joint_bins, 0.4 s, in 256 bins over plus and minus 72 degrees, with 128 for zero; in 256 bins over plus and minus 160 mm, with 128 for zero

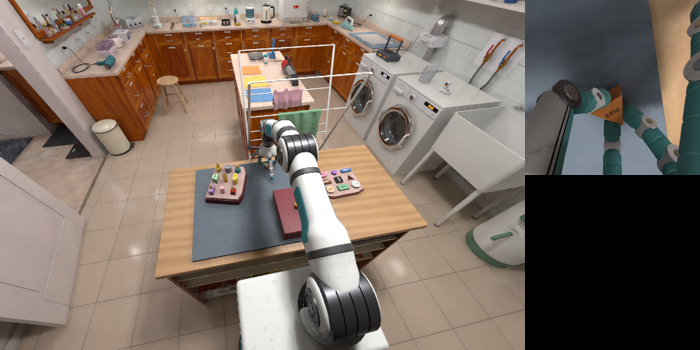R joints 0 68 53 0 60 70, 772 -1 38, 0 0 -100, 34 -94 0, 18, tips 0 -17 146, 99 -32 140, 10 13 147, -11 14 146, -98 -32 141. Torso joints 756. Base. Camera 21 172 839, 64 -13 -76, -19 -98 0

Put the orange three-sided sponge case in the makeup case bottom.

136 115 143 128 126 130 6 128 128 128 130 128 126 128 128 128 128 128 128 133 129 131 128 128 128 128
